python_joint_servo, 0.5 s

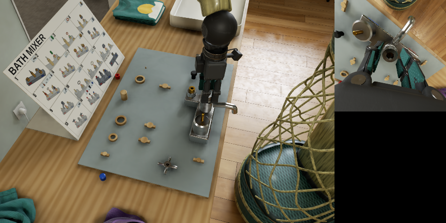R joints 119 22 34 127 -92 -40 -75, 543 -95 132, 0 0 -100, 23 97 0, 44. Torso joints 816. Camera 845 462 797, -18 -60 -78, -96 29 0
arm.servo_j([2.075, 0.390, 0.587, 2.213, -1.605, -0.692, -1.311])
arm.gripper.move(0.044)
torso.move(0.816)

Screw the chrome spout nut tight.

arm.servo_j([2.073, 0.386, 0.587, 2.208, -1.592, -0.695, -1.698])
arm.gripper.move(0.004)
